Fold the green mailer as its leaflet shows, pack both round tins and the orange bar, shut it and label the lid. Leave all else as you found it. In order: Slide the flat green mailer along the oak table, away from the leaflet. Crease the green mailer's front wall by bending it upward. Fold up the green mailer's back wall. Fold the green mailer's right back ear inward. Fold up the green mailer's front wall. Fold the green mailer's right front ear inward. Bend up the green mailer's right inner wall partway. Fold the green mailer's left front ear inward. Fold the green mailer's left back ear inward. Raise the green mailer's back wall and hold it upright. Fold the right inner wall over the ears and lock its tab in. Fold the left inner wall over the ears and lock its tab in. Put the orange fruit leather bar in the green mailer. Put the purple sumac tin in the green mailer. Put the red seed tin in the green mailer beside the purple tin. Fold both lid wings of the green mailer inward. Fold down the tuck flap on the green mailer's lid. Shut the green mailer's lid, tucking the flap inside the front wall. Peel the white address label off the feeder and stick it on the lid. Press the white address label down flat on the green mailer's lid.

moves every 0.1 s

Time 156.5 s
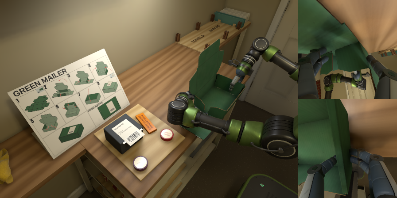C543 R617666460479597492564520574015t500479645i512511644m488512644e703627419 L565665423569560542468474591097t500558645i512442647m488445647e606618343

Rt500485500i500499500m500499500
Rt500484500
Rt500484500
Rt500484499i500499500
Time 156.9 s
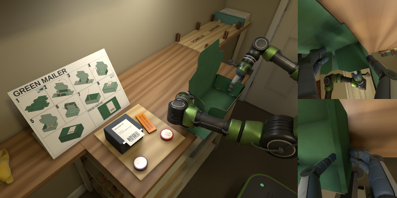C543 R617666460479597492564520574032t500463645i512512644m488512644e703627419 L565665423569560541468474591098t500558645i512441647m488445647e606618343

Rt500484498
Rt500490498
hold
hold
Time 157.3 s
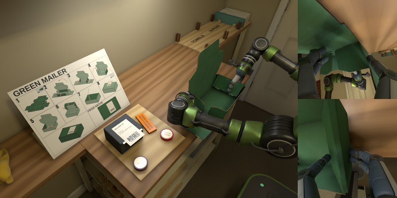C543 R617666460479597492564520574045t500451643i512512644m488513644e703627419 L565665423569560541468474591098t500558645i512441647m488445647e606618343

hold
R500501498506500495500t500514502i500499500m500498500
R499503497511500490500t500524500i500492497m500492497
R498505497516500487500t500530497i500486494m500485494
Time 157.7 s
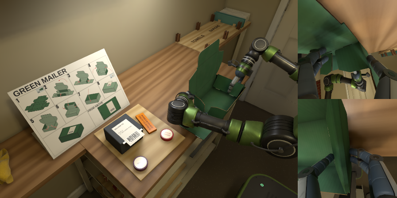C543 R617666460483598496565514575036t500459644i512512644m488513645e702627419 L565665423569560541468474591098t500558645i512441647m488445647e606618343

R498505497517500486500t500521497i500484493m500484493
R499504497516500487500t500520495i500480492m500480492
R499505498513500489500i500480492m500480492
R500505498509500492500
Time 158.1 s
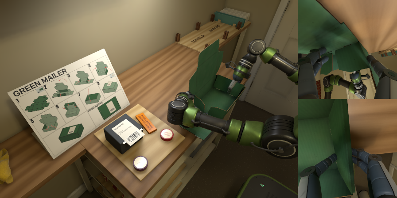C543 R617667459498599514565491575026t500468643i512511645m488511645e700627417 L565665423569560541468474591098t500558645i512441647m488445647e606618343

Rt500517497i500479491m500480491
hold
hold
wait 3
R501506500500500500500
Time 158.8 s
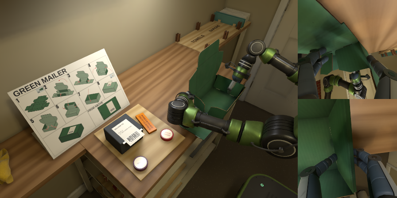C543 R616667459500599516565488575026t500468643i512511646m488511646e699627417 L565665423569560541468474591098t500558645i512441647m488445647e606618343

R501506500498500501500
R501506500497500502500
R501505500497500502500
R501505500497500502500
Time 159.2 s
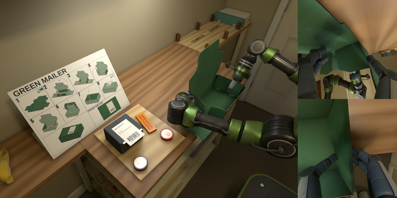C543 R617667459497599514565492575026t500468643i512511646m488511646e700627417 L565665423569560541468474591098t500558645i512441647m488445647e606618343

R501505500497500502500
hold
hold
R500505499499500500500
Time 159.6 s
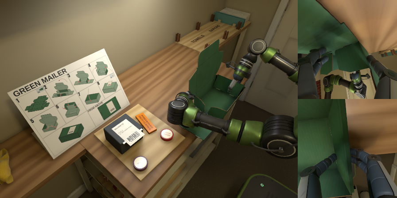C543 R617667460495599511565495575026t500467643i512510646m488510645e700627418 L565665423569560541468474591098t500558645i512441647m488445647e606618343

hold
hold
hold
R501504499497500502500
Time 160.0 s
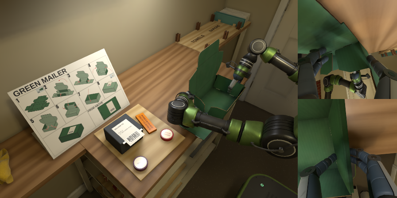C543 R617667460494599510565496576026t500467643i512510646m488510645e700627418 L565665423569560541468474591098t500558645i512441647m488445647e606618343

R501503500495500504500
R502501500493500506500
R502500500492500506500
R501500500492500507500
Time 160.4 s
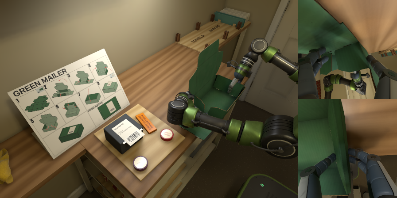C543 R617667460488599503565505575026t500465644i512508645m488508645e701627418 L564665423569560541468474591098t500558645i512440647m488445647e606618343

R501499500491500507500
R501499500491500507500
R501499500491500507500
R501499500492500508500
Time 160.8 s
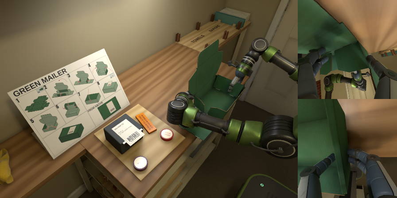C543 R617667460481598494564517575025t500465645i512506644m488507644e703627419 L564665423569560541468474591098t500557645i512439647m488445647e606618343

R501499501492500508500
R501499500492500507500
R501499500492500507500t500521495i500486493m500485494
R501499500492500507500
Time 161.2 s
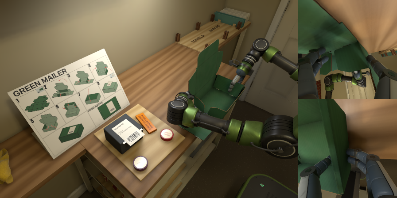C543 R617667460474596487563527573024t500464645i512505643m488506644e704627420 L564665423569560541468474591098t500557645i512439647m488445647e606618343

R501499500493500506500
R501499500495500505500
hold
hold
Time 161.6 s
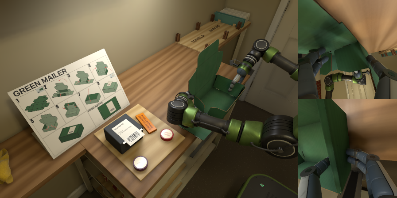C543 R617667460471594482562533572024t500465645i512505643m488506644e704627420 L564665423569560541468474591098t500557645i512439647m488445647e606618343

hold
hold
Rt500483500i500499500m500499500
Rt500475499
Rt500475499
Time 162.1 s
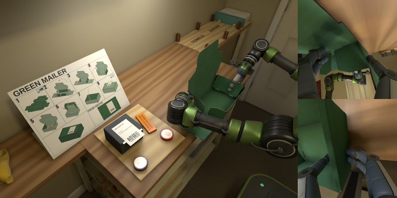C543 R617667460470594482561533571042t500448645i512506644m488507645e704627420 L564665423568560541468474591098t500557645i512439647m488445647e606618343

Rt500476496i500499499
Rt500491498
Rt500507500i500498499
hold
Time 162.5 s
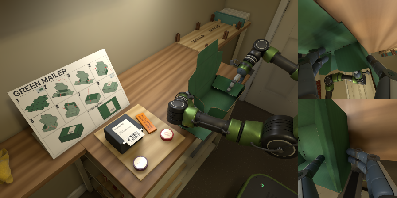C543 R617667460470594482561534571052t500438643i512507644m488508645e704627420 L564665423569560541468474591098t500557645i512439647m488445647e606618343

hold
hold
hold
R504498496504501493500t500516502 L502503499
